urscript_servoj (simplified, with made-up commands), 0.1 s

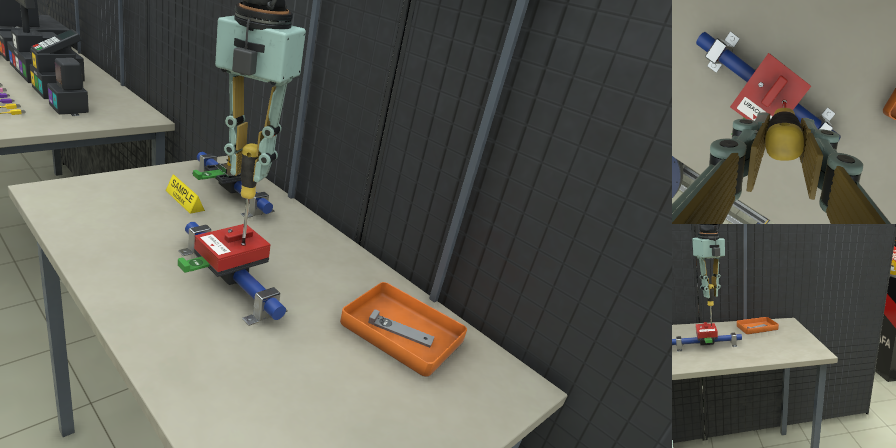R joints 13 45 72 0 64 -51, 931 -216 268, 0 0 -100, 61 -80 0, 32. Torso joints 157. Base. Camera 526 -1027 651, 54 70 -47, 83 -53 16
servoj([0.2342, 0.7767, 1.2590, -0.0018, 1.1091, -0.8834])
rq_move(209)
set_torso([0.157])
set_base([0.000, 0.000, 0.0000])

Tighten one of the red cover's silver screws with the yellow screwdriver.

servoj([0.2333, 0.7778, 1.2616, -0.0004, 1.1061, -0.5081])
rq_move(222)
set_base([0.000, 0.000, 0.0002])
